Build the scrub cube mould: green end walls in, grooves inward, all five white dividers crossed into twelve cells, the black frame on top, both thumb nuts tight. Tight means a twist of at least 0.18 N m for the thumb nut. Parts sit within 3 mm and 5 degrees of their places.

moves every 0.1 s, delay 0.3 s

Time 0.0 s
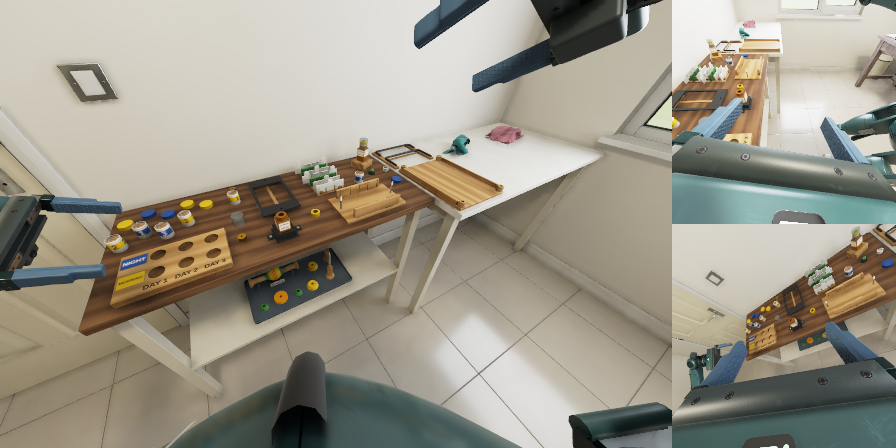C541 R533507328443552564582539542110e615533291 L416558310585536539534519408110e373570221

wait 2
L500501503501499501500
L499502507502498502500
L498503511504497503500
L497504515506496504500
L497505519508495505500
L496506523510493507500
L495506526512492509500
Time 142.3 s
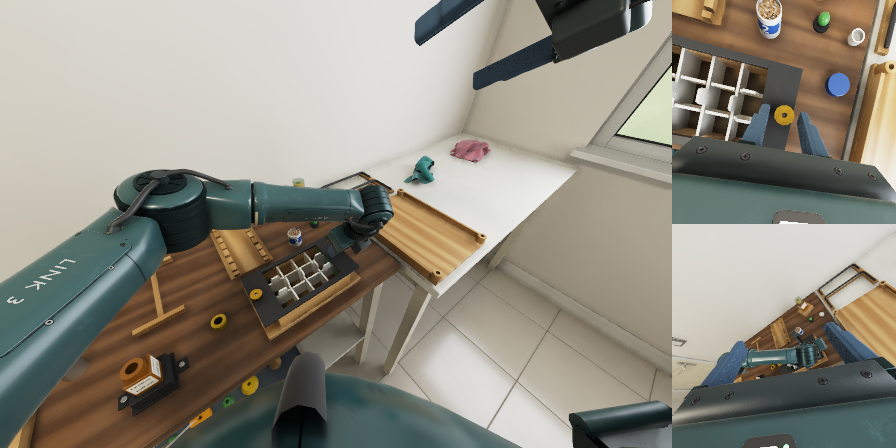C541 R533506328443552564582539542110e615533291 L504608349476591533579499562040e449542305

L501501499486500489500
L500500499487500490500
L500500499492500494500
hold
hold
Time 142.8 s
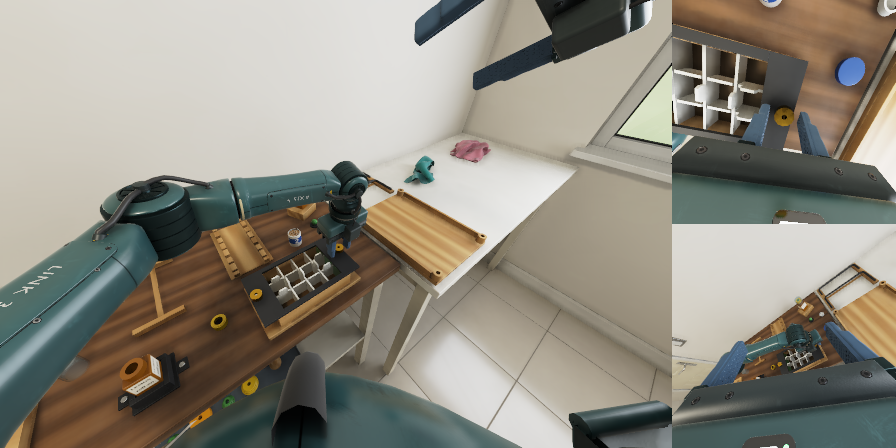C541 R533506328443552564582539542110e615533291 L504608349496600507579499561040e443546305

L500500501500500500500
hold
L500500500
hold
hold
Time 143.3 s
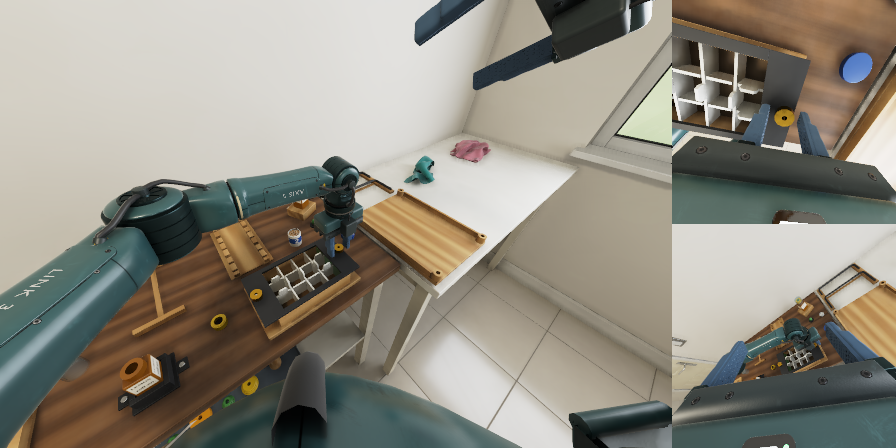C541 R533506328443552564582539542110e615533291 L504608349502600500579499562040e443547305

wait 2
L500499501
L500498501500500500460
hold
L500499500
hold
L500499500500504500500
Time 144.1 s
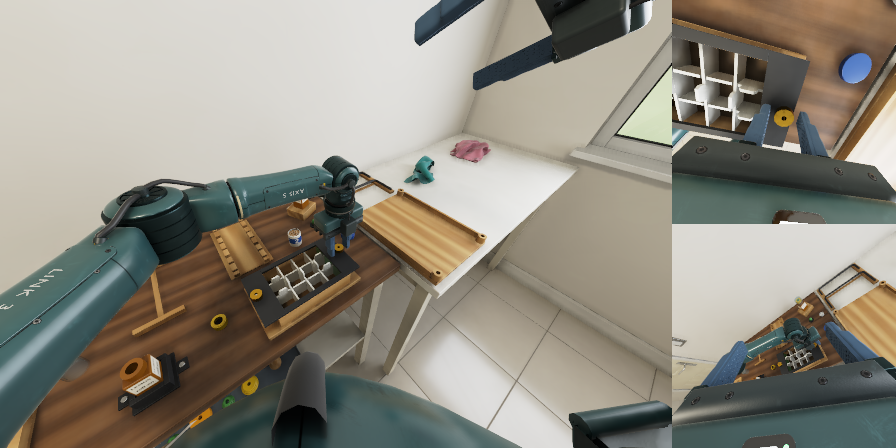C541 R533506328443552564582539542110e615533291 L504608349502600500579499562034e443547305

L500499500500523500500
L500499500500543500500
L500499500500554499500
L500499500500556499500
L500499500500557500500
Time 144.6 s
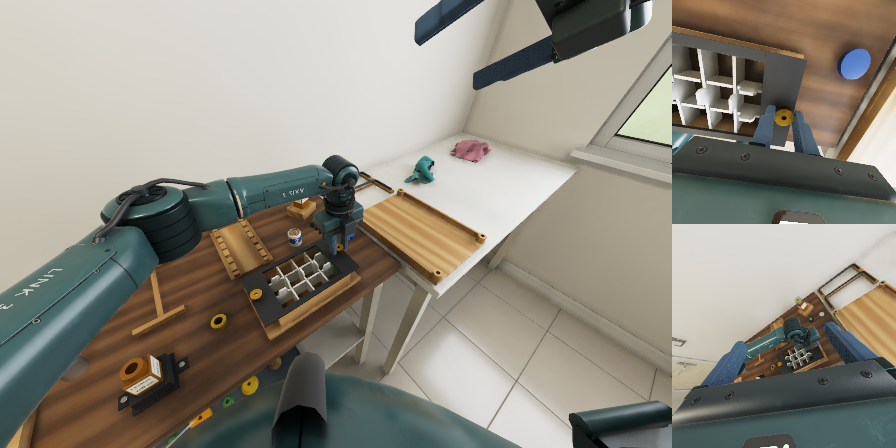C541 R533506328443552564582539542110e615533291 L504608349501600500586499551025e443547305

L500499500500557500500
L500499500500557500500
L500499500500557500500
L500499500500557500500
L500499500500557499500
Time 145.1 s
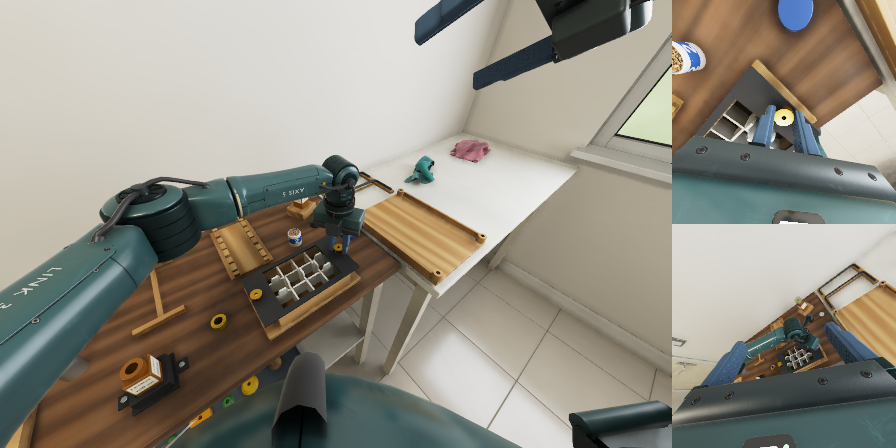C541 R533506328443552564582539542110e615533291 L504608349502600500590498456025e443546305

L500499500500557499500
L500499500500557500500
L500499500500557500500
L500499500500557500500
L500499500500557500500
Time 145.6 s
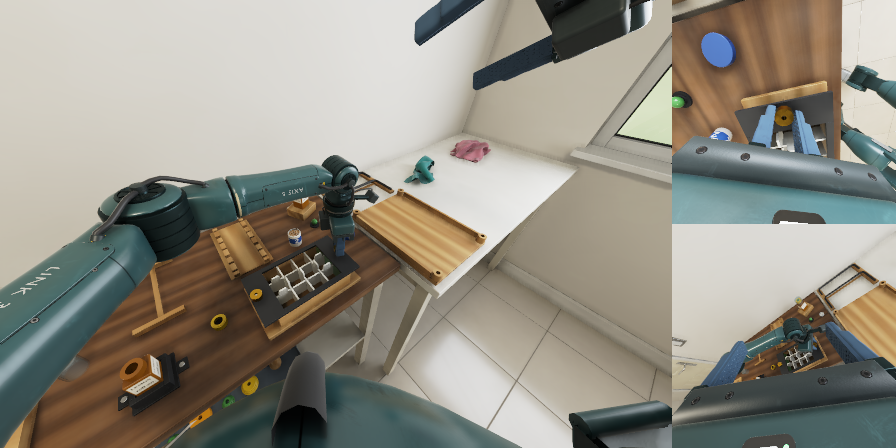C541 R533506328443552564582539542110e615533291 L504608349502600500510500400025e443546305

L500499500500557500500
L500499500500557500500
L500499500500557500500
L500499500500556500500
L500499500500556500500
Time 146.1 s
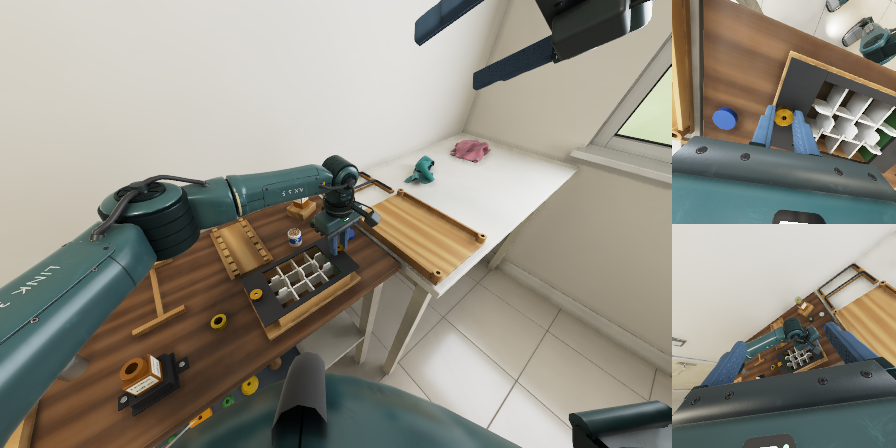C541 R533506328443552564582539542110e615533291 L504608349502600500420501439025e443545305

L500499500500557500500
L500499500500554500500
L500499500500535500500
hold
hold
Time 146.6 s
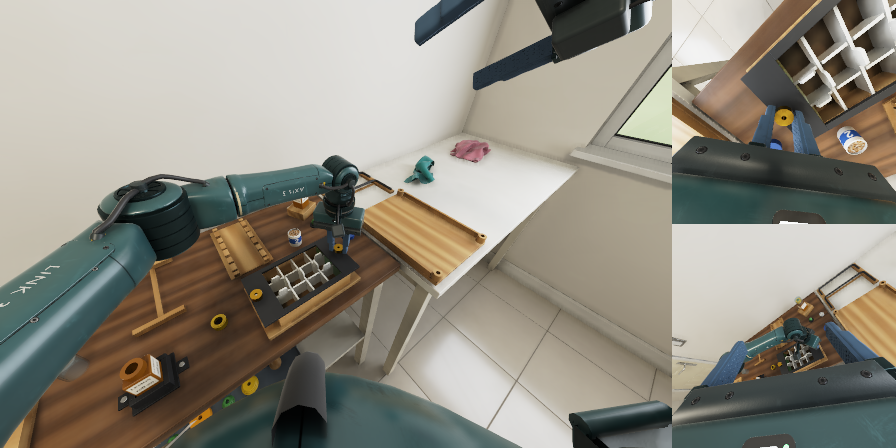C541 R533506328443552564582539542110e615533291 L504608349502600500406502535025e443545305

hold
hold
hold
L499498500
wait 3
L499497500500491500513
L499497500500480500500
L500498500500465500500
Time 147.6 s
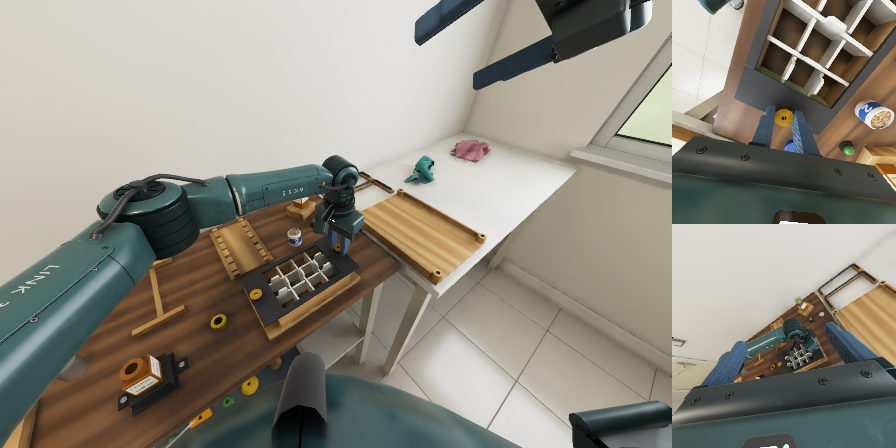C541 R533506328443552564582539542110e615533291 L504608349502600500422501562025e443545305

L500501500500453500500
L500501500500446500500
L500501499500444500500
L500500499500444500500
L500500500500445500500
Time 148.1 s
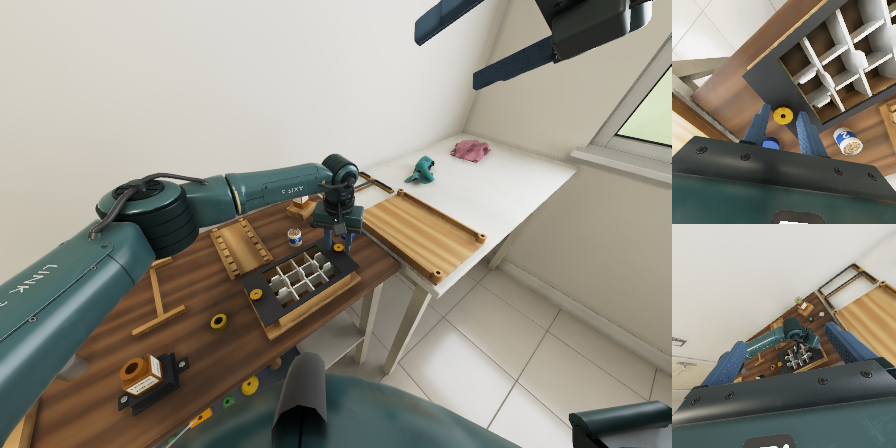C541 R533506328443552564582539542110e615533291 L504607349502600500401501511038e443545305

L500500500500445499500
L500500500500444499500
L500500500500444500500
L500500500500444500500
L501500500500444500500
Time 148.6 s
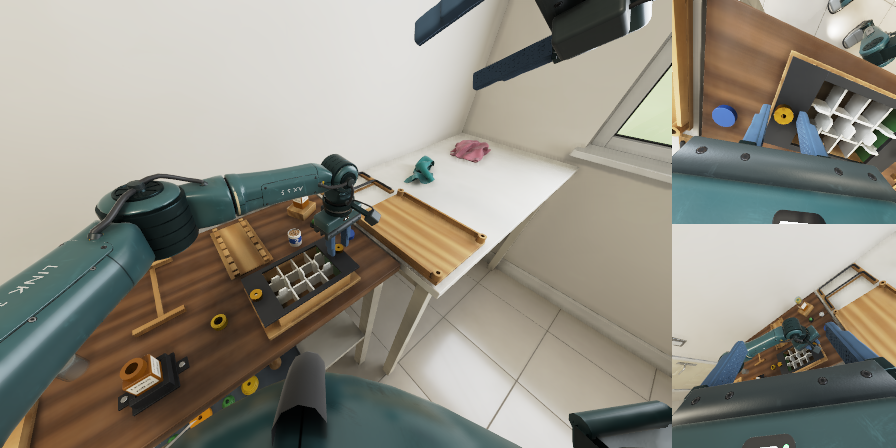C541 R533506328443552564582539542110e615533291 L504607349502600500436501423038e443545305

L500500500500444500500
L500500500499445500500
L500500500500445500500
L500500500500444500500
L500500500500444500500
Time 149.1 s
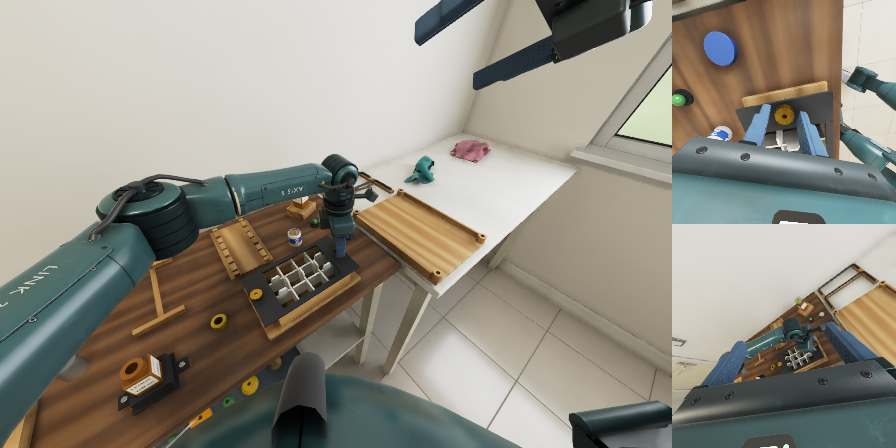C541 R533506328443552564582539542110e616533291 L504607349502600500531500405038e443545305

L500500500500444500500
L500500500500444500500
L500500500500444500500
L500500500500444500500
L500500500500445500500
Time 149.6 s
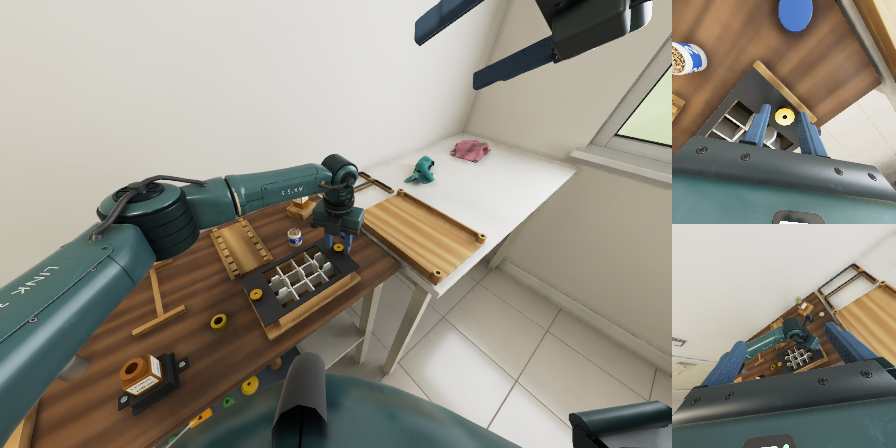C541 R533506328443552564582539542110e615533291 L504607349502600500597498474038e443546305

L500499500500445500500
L500499500499444500500
L500500500499446500500
L500501499500458500500
L500500500500472500500
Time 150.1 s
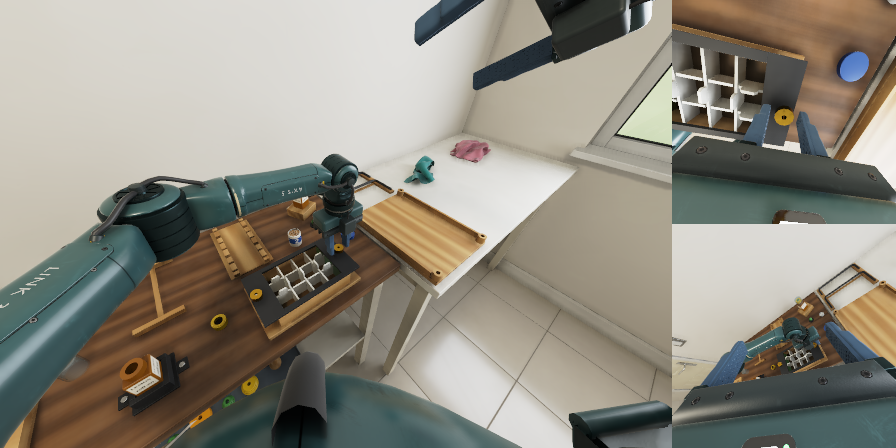C541 R533506328443552564582539542110e615533291 L504607349502600500574499567038e443546305

L500500500500485500500
hold
hold
L500500500500500500462
hold
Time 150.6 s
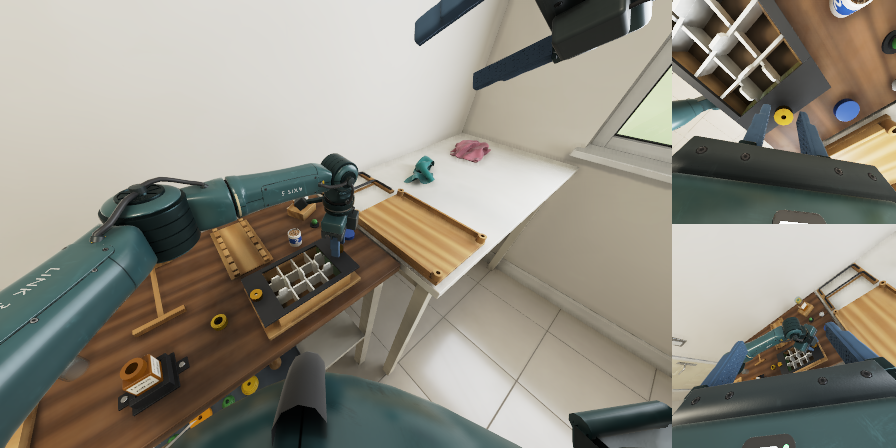C541 R533506328443552564582539542110e615533291 L504607349502600500527500596038e443546305

hold
hold
hold
hold
hold
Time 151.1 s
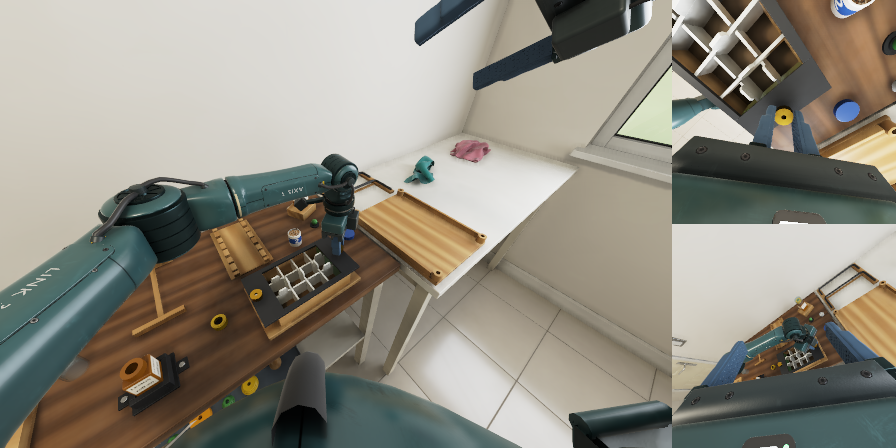C541 R533506328443552564582539542110e615533291 L504607349502600500527500596024e443546305

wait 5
L500501500500522500500
L500501500500544500500
L500501500500555500500
L500500500500555500500
L500500499500555500500
L500500499500555500500
L500500499500555500500
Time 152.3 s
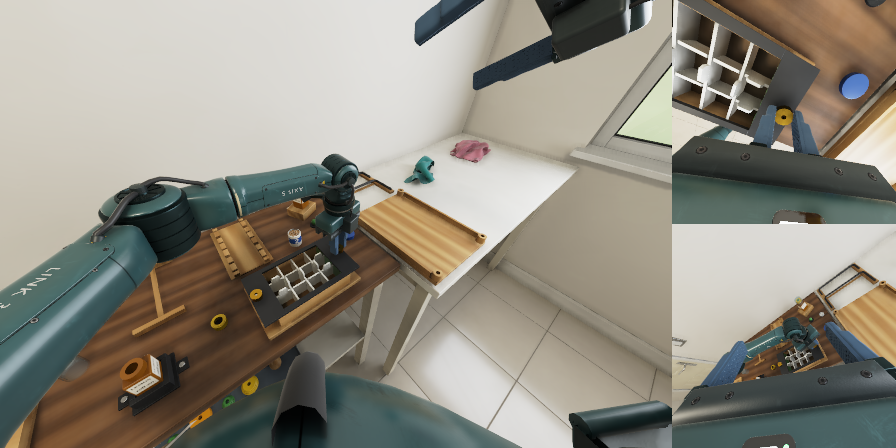C541 R533506328443552564582539542110e615533291 L504607349502600500569499572023e443546305

L499500499500555500500
L499500499500555500500
L499500499500555500500
L499500499500555500500
L499500499500554500500
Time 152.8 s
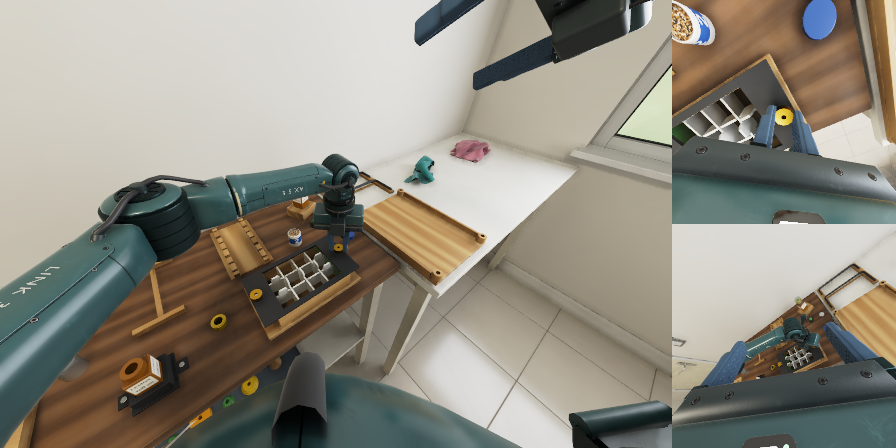C541 R533506328443552564582539542110e615533291 L504607349502600500598498482023e443546305

L499500499500554500500
L498500500500555500500
L498500500500555500500
L498500500500555500500
L498500500500555500500
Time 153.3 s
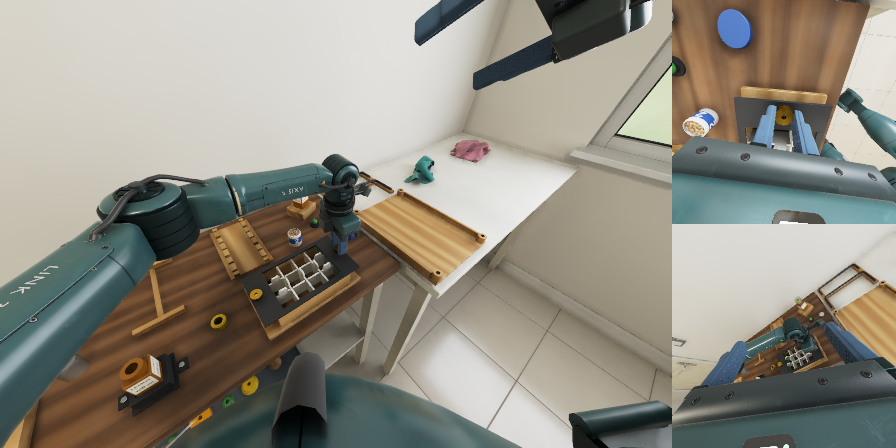C541 R533506328443552564582539542110e615533291 L504607349502600500540499409023e443545305

L498500500500555500500
L498500500500555500500
L498500501500555500500
L498500501501555500500
L499500501501554500500
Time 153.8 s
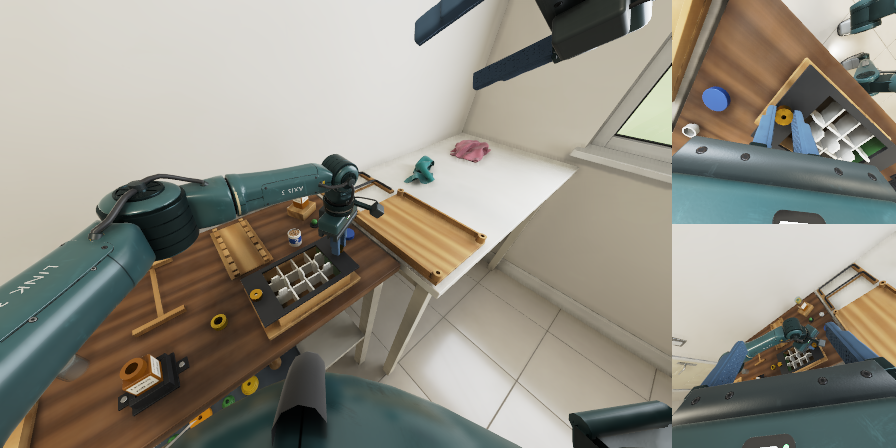C541 R533506328443552564582539542110e615533291 L504607349502600500446501416023e443545305

L499500501500554500500
L499500501500555500500
L499500501501555500500
L499500501501551500500
L499500501500533500500
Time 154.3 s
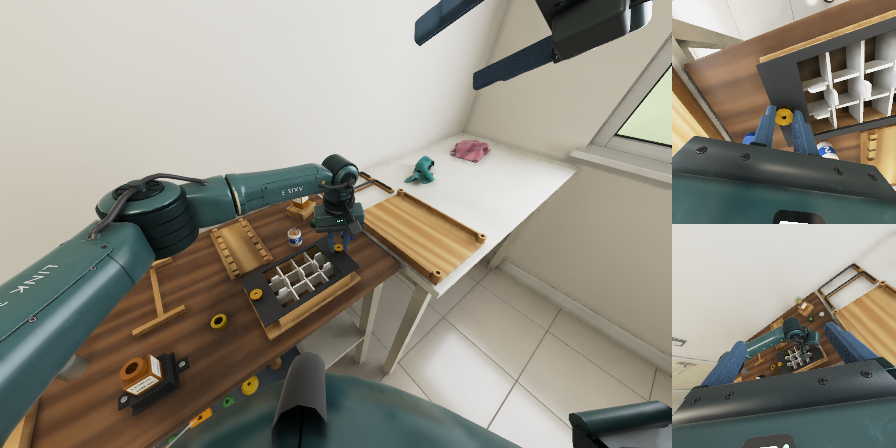C541 R533506328443552564582539542110e615533291 L504607349502600500400502498023e443545305

L500500501500513500500
hold
hold
L500500501500491500515
L500500501500480500500
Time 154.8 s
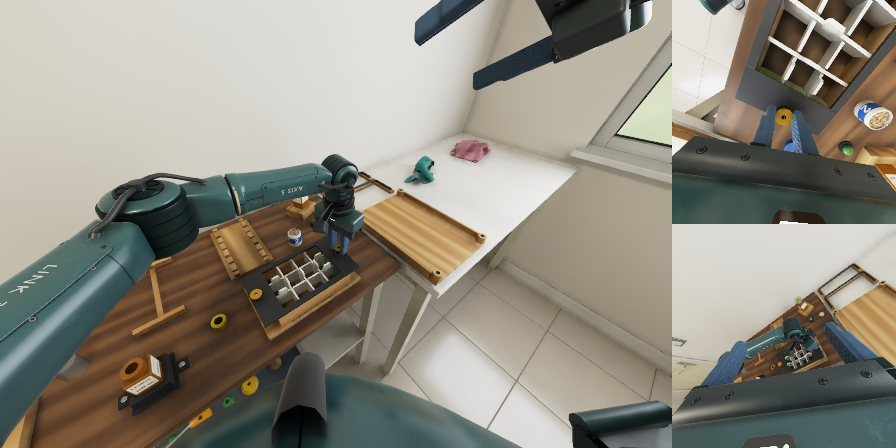C541 R533506328443552564582539542110e615533291 L504607349502600500421502562023e443545305

L500500501500465500500
L500500500500452500500
L500500499500445500500
L500500499500444500500
L500500500500445500500
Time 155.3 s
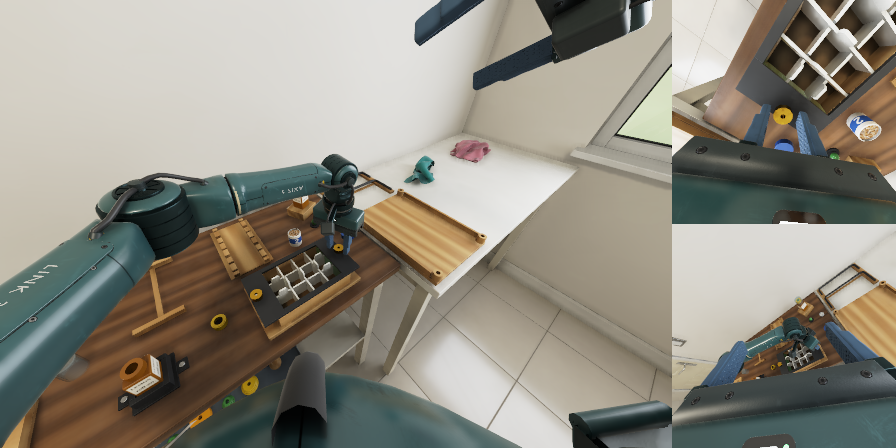C541 R533506328443552564582539542110e615533291 L504607349502600500408502539038e443545305

L500500500500445500500
L500500500500444500500
L500500500500444500500
L500500500500444500500
L501500500500445500500
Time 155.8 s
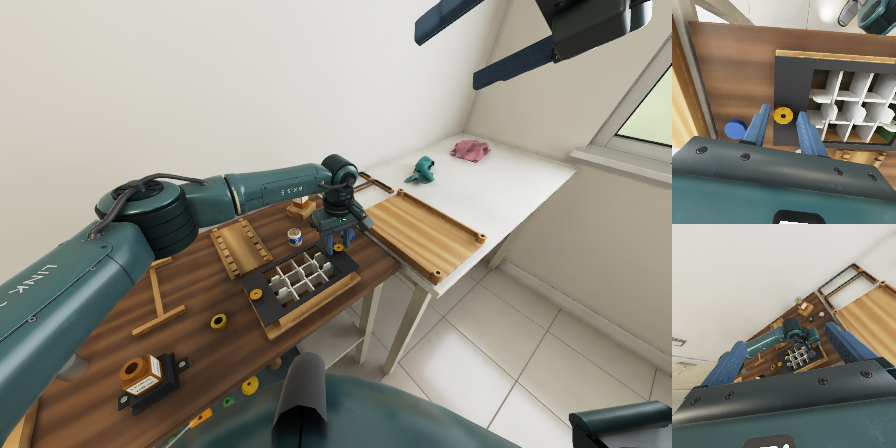C541 R533506328443552564582539542110e615533291 L504607349502600500417502445038e443545305

L501500500500445500500
L500500500500444500500
L499500500500444500500
L500500500500444500500
L500501500500444500500
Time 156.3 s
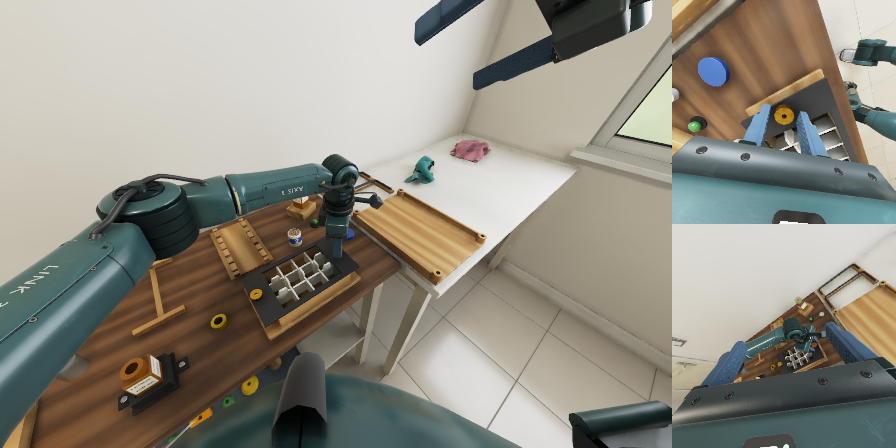C541 R533506328443552564582539542110e615533291 L504607349502600500501500400038e443545305

L500501500500445500500
L500500500500445500500
L500500500500444500500
L500500500500444500500
L500500500500444500500
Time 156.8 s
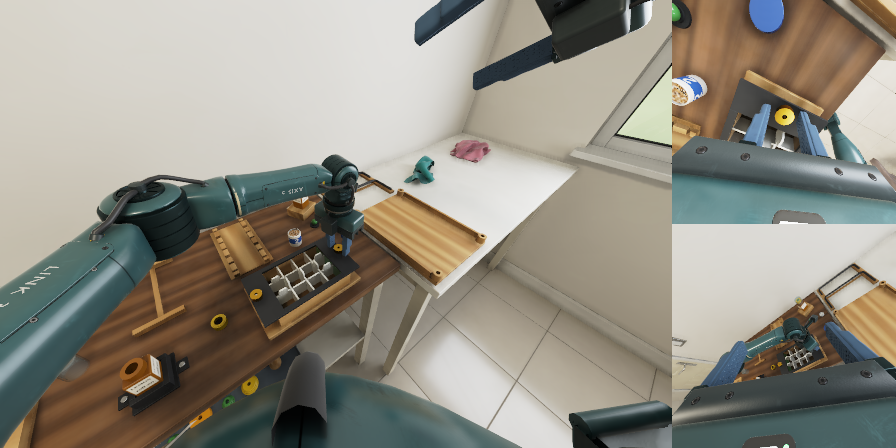C541 R533506328443552564582539542110e615533291 L504607349502600500585499447038e443545305

L500500500500444500500
L500501500500444500500
L500500500500445500500
L500500500500445500500
L500500499500444500500
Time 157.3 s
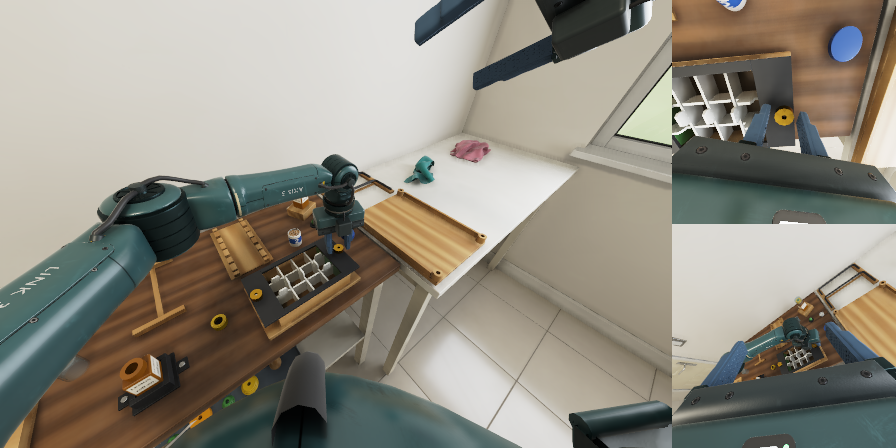C541 R533506328443552564582539542110e615533291 L504607349502600500591498542038e443546305

L500500499500446500500
L500500500500458500500
L500500500500472500500
L500500500500486499500
L500500500500495499500
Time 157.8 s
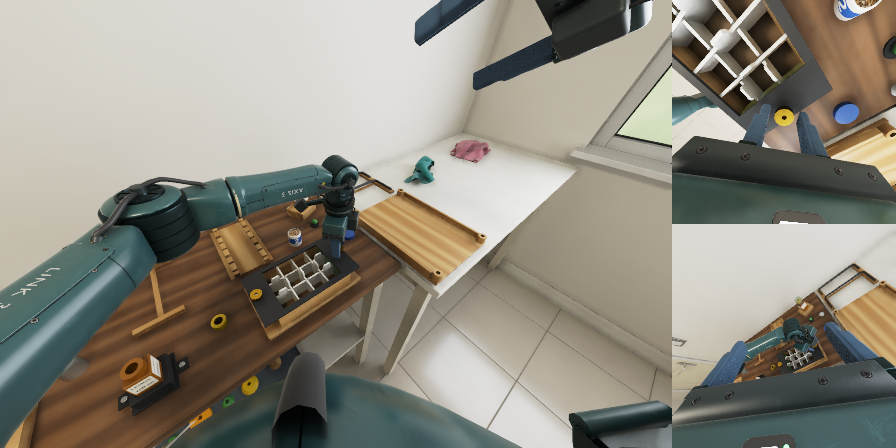C541 R533506328443552564582539542110e615533291 L504607349501600500515499599038e443546305

hold
L500500500500500500462
hold
hold
L500500500
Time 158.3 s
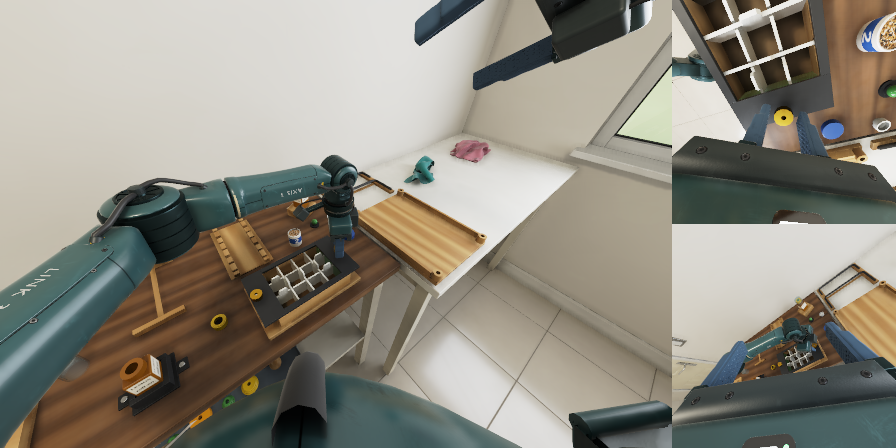C541 R533506328443552564582539542110e616533291 L504607349502600500488500599038e442547305

hold
hold
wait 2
L500500500500522500500
L500500500500544500500
L500500500500554501500
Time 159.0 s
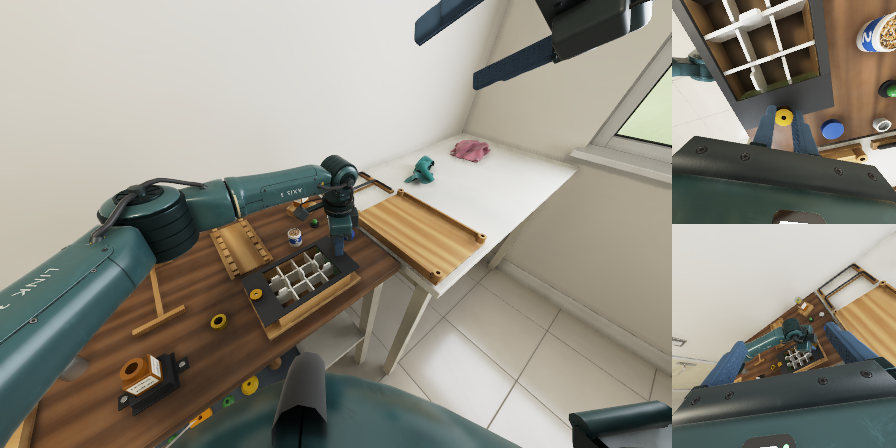C541 R533506328443552564582539542110e615533291 L504607349502600500488500599023e442547305

L500500500500554501500
L500500500500555500500
L500500499500555500500
L500500499500555500500
L500500499500555500500
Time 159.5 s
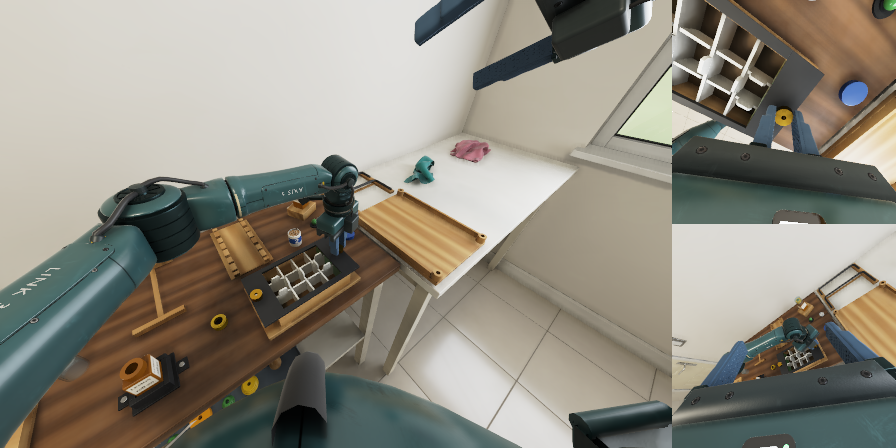C541 R533506328443552564582539542110e615533291 L504608349502600500562499579023e443546305

L500500499500555500500
L499500499500555500500
L499500499500555500500
L499500499500555500500
L499500499500555500500
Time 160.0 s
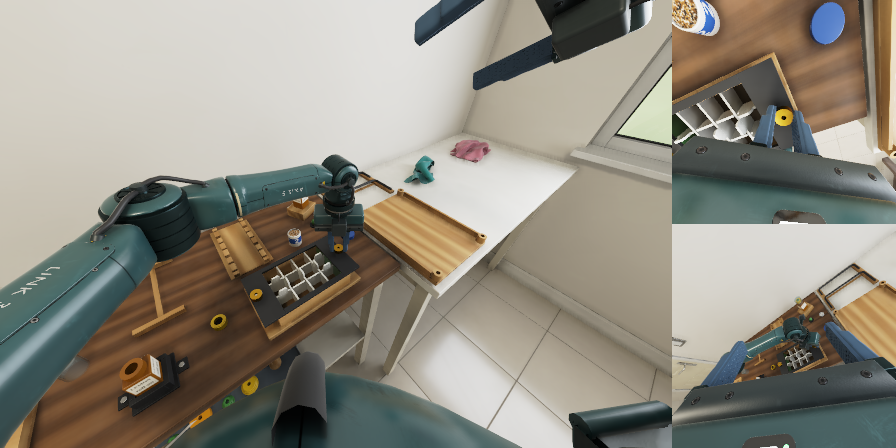C541 R533506328443552564582539542110e615533291 L504608349502600500600498492023e443546305

L499500499500555500500
L498500499500555500500
L498500499500555500500
L498500500500555500500
L498500500500555500500
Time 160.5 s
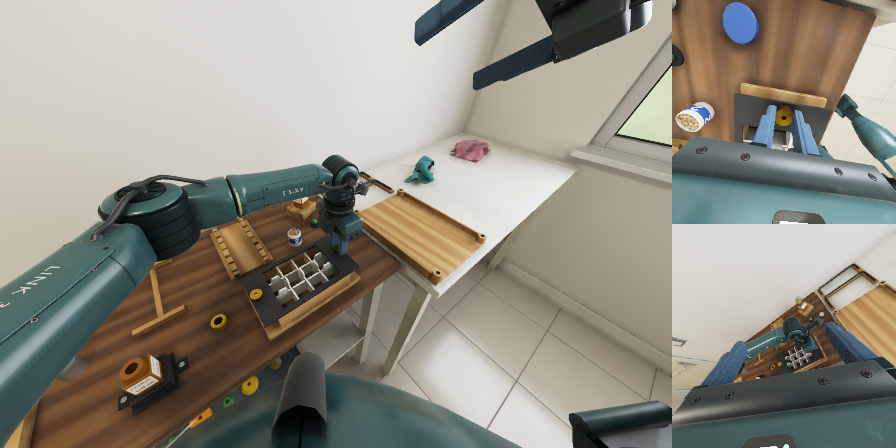C541 R533506328443552564582539542110e615533291 L504608349502600500549499413023e443545305

L498500500500555500500
L498499500500554500500
L498499500501554500500
L498499501501555500500
L498499501501555500500
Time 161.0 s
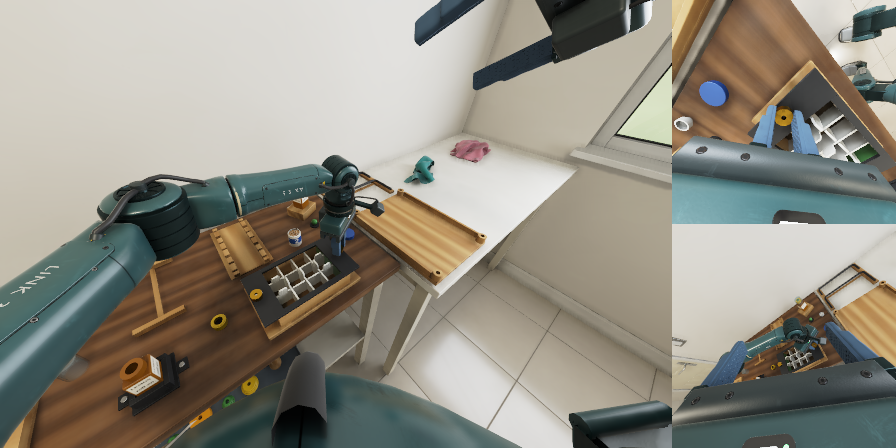C541 R533506328443552564582539542110e615533291 L504608349502600500454501411023e443545305

L499499501500555500500
L499499501500555500500
L499499501501555500500
L499499501501554500500
L499499501501551500500
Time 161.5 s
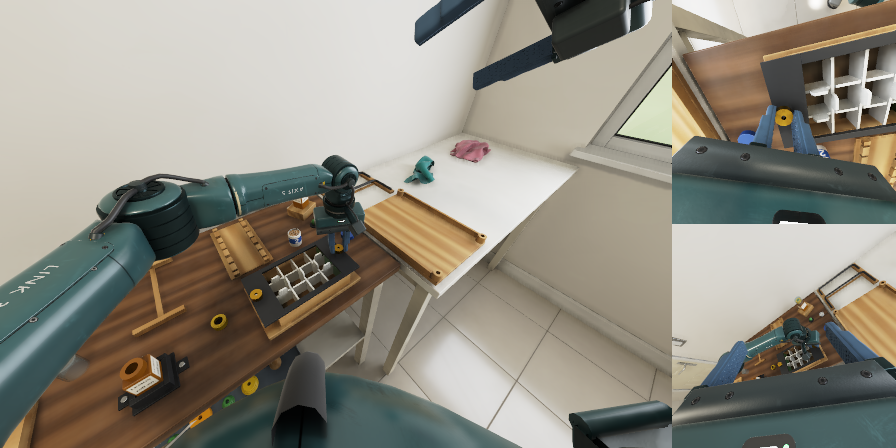C541 R533506328443552564582539542110e615533291 L504608349502600499401502489023e443545305

L499499501500533500500
L500499501500513500500
hold
hold
L500499501500491500515
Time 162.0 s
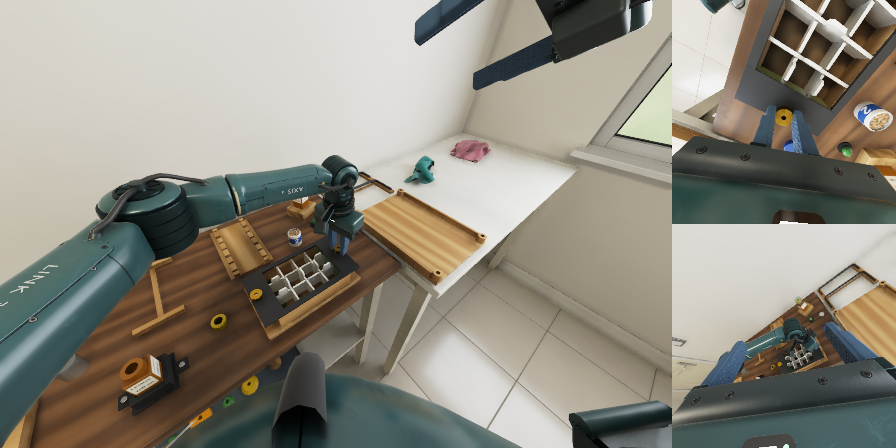C541 R533506328443552564582539542110e615533291 L504608349502600500421502562023e443545305

L500499501500480500500
L500500500500465500500
L500500499500452500500
L500500500500446500500
L500500500500445500500
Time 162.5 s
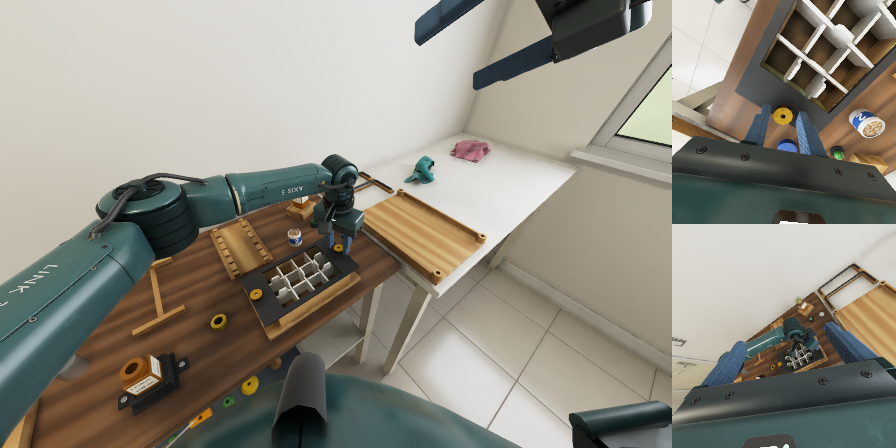C541 R533506328443552564582539542110e615533291 L504607349502600500412502547038e443545305

L500501500500444500500
L500500500500444500500
L500500500500444500500
L501500500500444500500
L500500499500444500500
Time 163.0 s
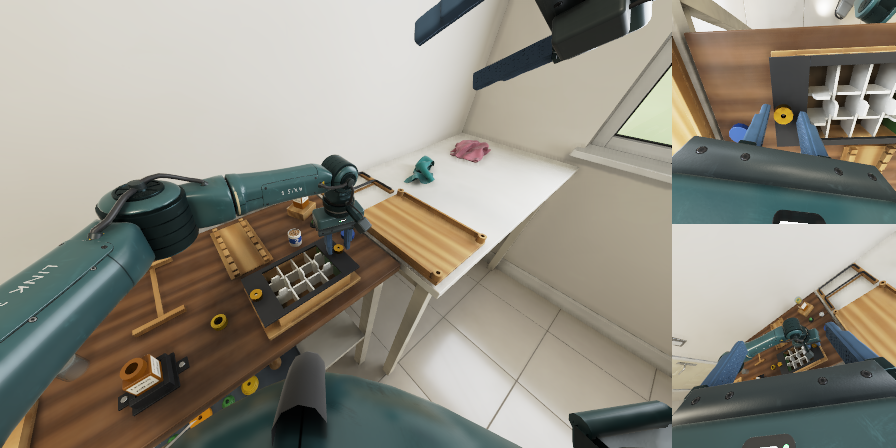C541 R533506328443552564582539542110e615533291 L504608349502600500412502453038e443545305

L500500500500445500500
L500500500500445500500
L500500500500444500500
L500500500500444500500
L500500500500444500500
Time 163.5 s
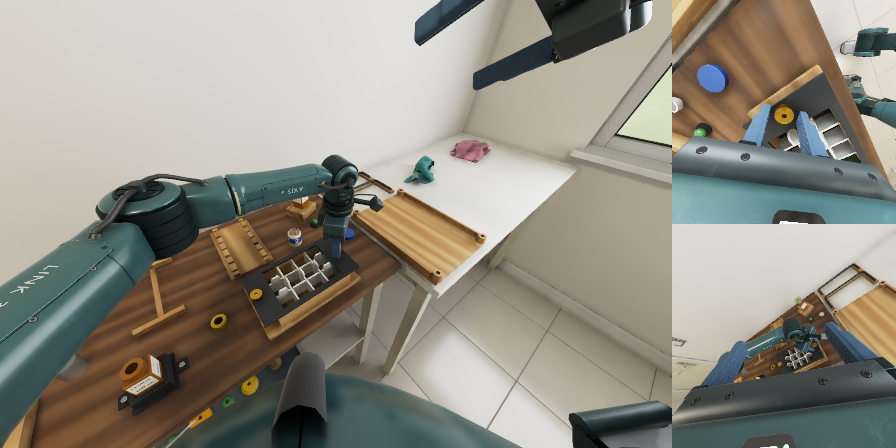C541 R533506328443552564582539542110e616533291 L504607349502600500491500400038e443545305

L500500500500445500500
L500500500500445500500
L500500500500444500500
L500500500500444500500
L500500500500444500500
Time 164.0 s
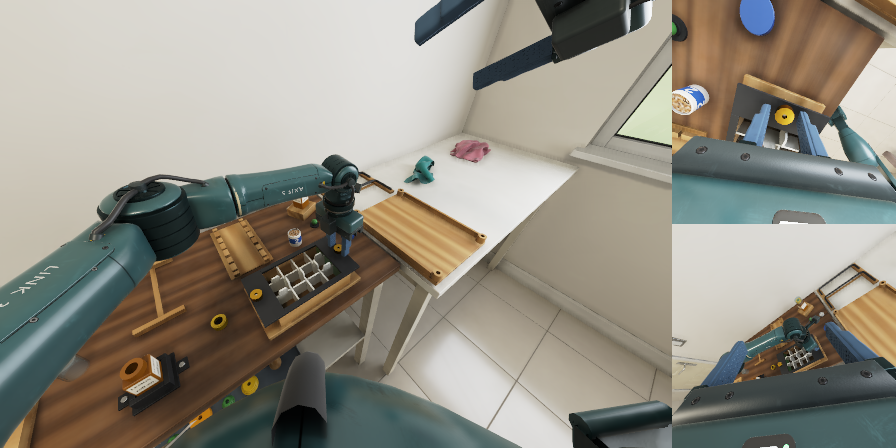C541 R533506328443552564582539542110e615533291 L504607349502600500579499438038e443545305

L500500500500444500500
L500500500500444500500
L500500500500445500500
L500500500500445500500
L500500500500444500500
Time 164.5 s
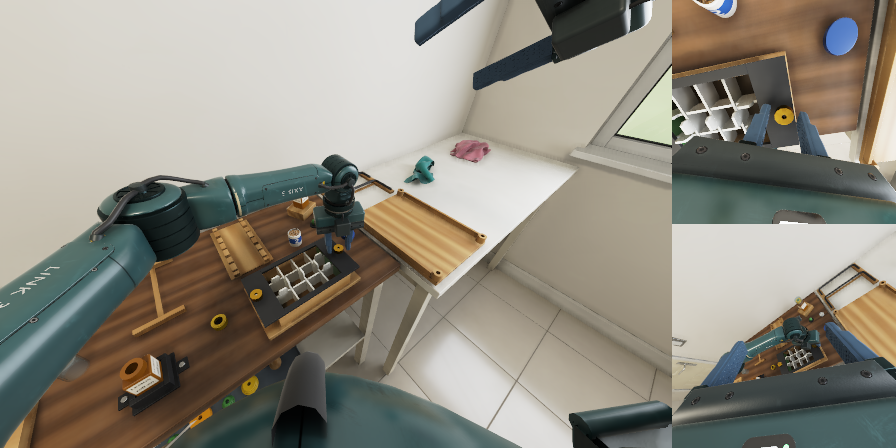C541 R533506328443552564582539542110e615533291 L504607349502600500594498533038e443546305

L500501500500444500500
L500501499500447500500
L500500499499458500500
L500499500499471500500
L500500500500485500500
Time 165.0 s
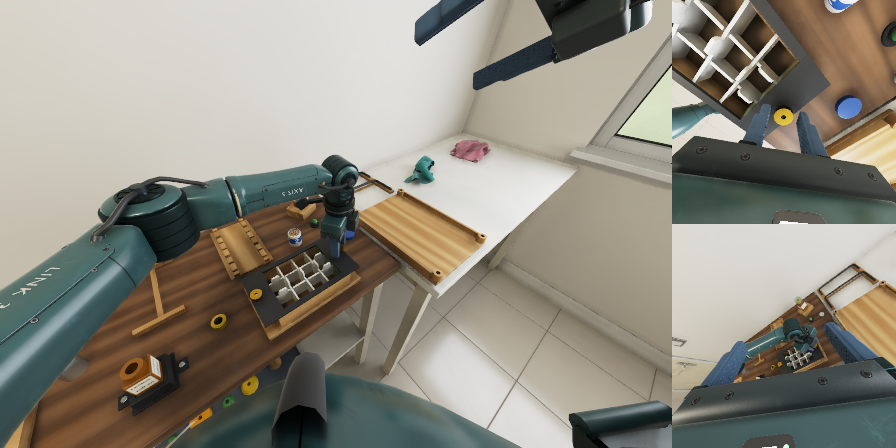C541 R533506328443552564582539542110e615533291 L504608349502600500524499597038e443546305

L500500500
hold
L500500500500501500462
hold
hold
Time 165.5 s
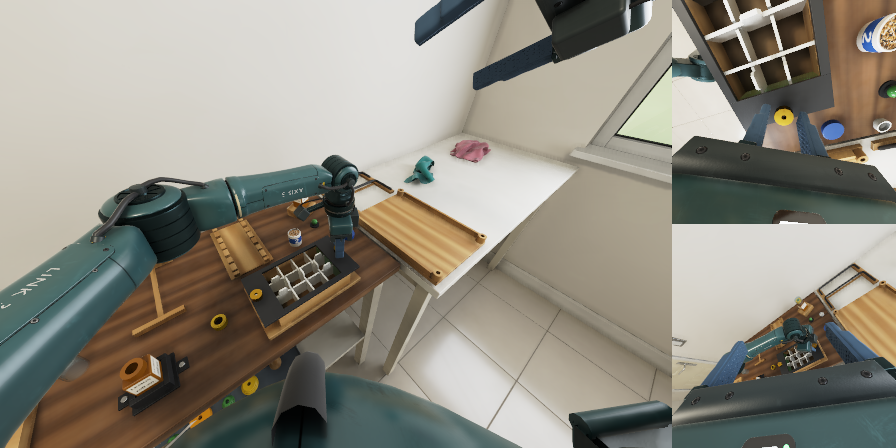C541 R533506328443552564582539542110e615533291 L504608349502600500488500599038e443546305

hold
hold
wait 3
L500500500500521500500
L500500500500543500500
L500500500500554500500
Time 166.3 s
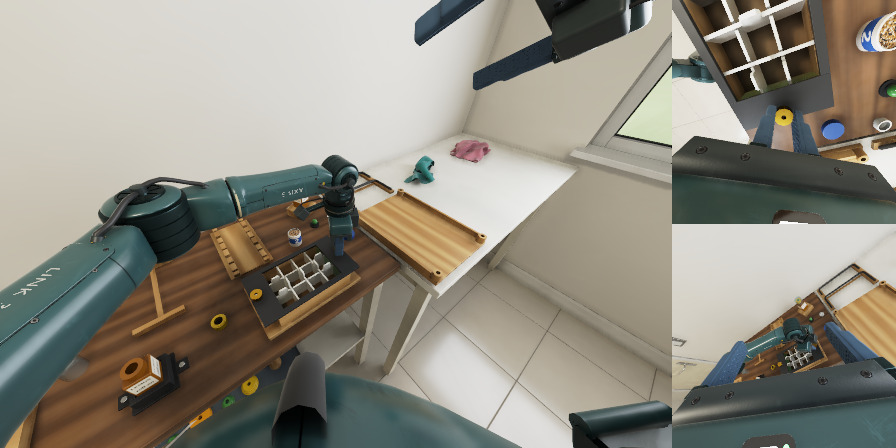C541 R533506328443552564582539542110e615533291 L504608349502600500489500599023e443546305

L500500500500555500500
L500500500500555500500
L500500499500555500500
L500500499500555500500
L500500499500555500500
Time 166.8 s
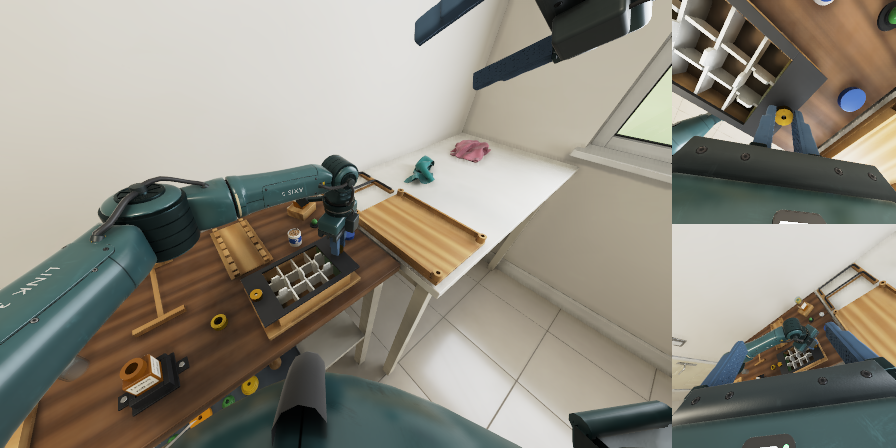C541 R533506328443552564582539542110e615533291 L504608349502600500554499584023e443546305

L500500499500555500500
L499500499500555500500
L499500499500555500500
L499500499500555500500
L499499499500554500500
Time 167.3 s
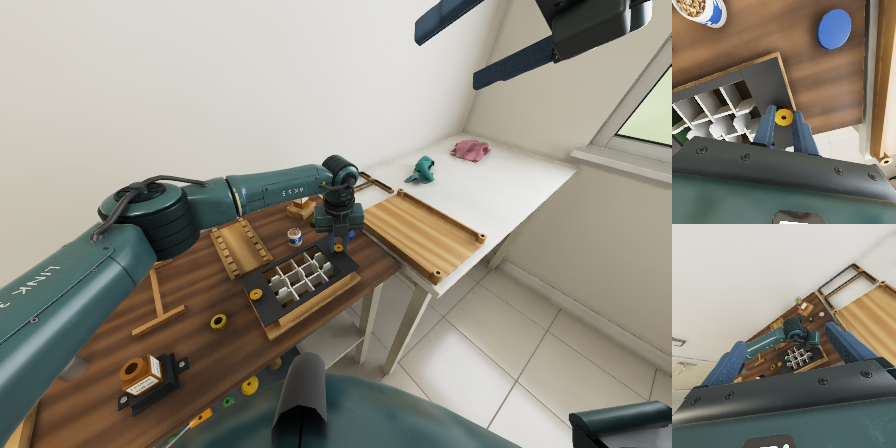C541 R533506328443552564582539542110e615533291 L504608349502600500600498502023e443546305

L499499499500555500500
L498499499500555500500
L498499499500555500500
L498499500500555500500
L498499500500555501500
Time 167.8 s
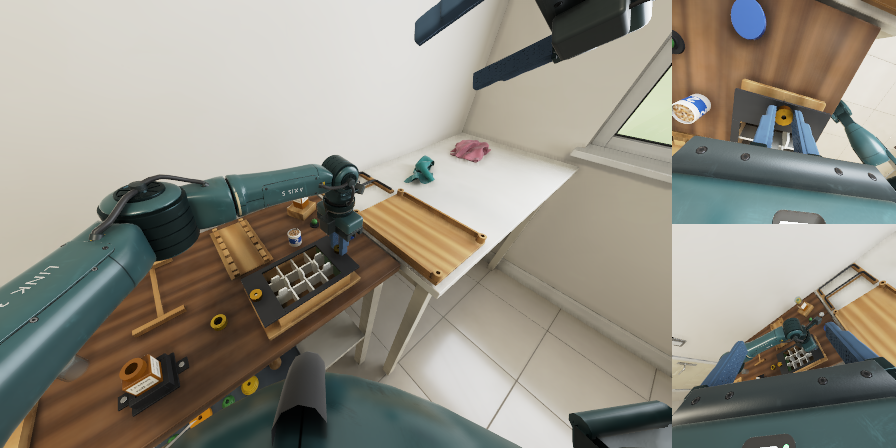C541 R533506328443552564582539542110e615533291 L504608349502600500557499418023e443545305

L498499500500554501500
L498499500500554500500
L498499500500555500500
L498499501501555500500
L498499501501555500500
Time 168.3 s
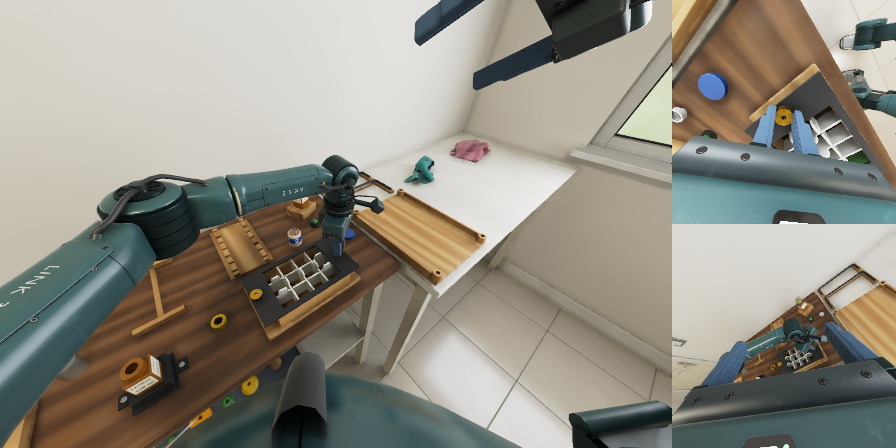C541 R533506328443552564582539542110e615533291 L504608349502600500464501407023e443545305

L498499501501555500500
L499499501500554500500
L499499501500554500500
L499499501501555500500
L499499501501552500500
